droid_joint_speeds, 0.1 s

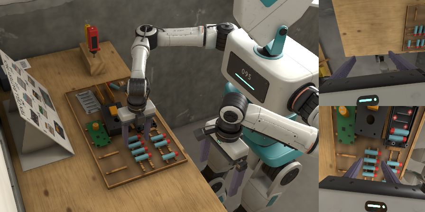R joints 87 33 -89 92 -93 89 153, 495 -146 54, 1 0 -100, -100 8 -1, 72. L joints 123 49 -100 97 -66 102 -131, 441 251 261, 0 0 -100, 0 -100 0, 128. Torso joints 369. Base. Camera 975 753 1154, -40 -62 -67, -86 50 5

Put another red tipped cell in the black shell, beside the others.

[-0.03, 0.00, -0.02, -0.01, -0.03, -0.03, -0.01, 0.44, 0.01, 0.01, 0.00, 0.01, 0.00, 0.00, 0.01, 0.00, 0.000, 0.000, 0.000, 0.00]
